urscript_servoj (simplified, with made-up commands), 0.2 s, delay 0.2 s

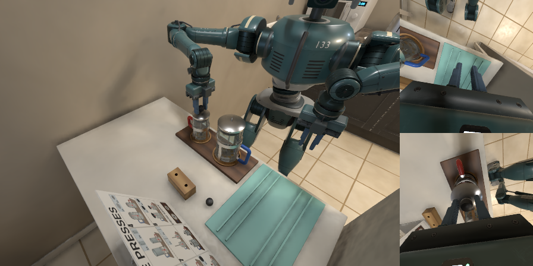R joints 96 69 -95 127 -88 89 163, 356 -265 979, 0 0 -100, -97 26 0, 37. L joints 126 38 -124 126 -71 67 -107, 349 140 1000, -1 0 -100, 4 100 0, 22. Torso joints 403. Base. Camera 873 79 1424, -60 -41 -68, -56 83 0
right: servoj([1.6825, 1.1984, -1.6620, 2.2164, -1.5289, 1.5524, 2.8483])
right: rq_move(170)
left: servoj([2.2050, 0.6591, -2.1624, 2.1953, -1.2385, 1.1664, -1.8626])
left: rq_move(204)
set_torso([0.403])
set_base([0.000, 0.000, 0.0000])

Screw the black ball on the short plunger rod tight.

right: servoj([1.6640, 1.1945, -1.6272, 2.2106, -1.5209, 1.5745, 1.9515])
left: servoj([2.2053, 0.6600, -2.1625, 2.1958, -1.2389, 1.1662, -1.8625])
set_base([0.000, 0.000, -0.0001])
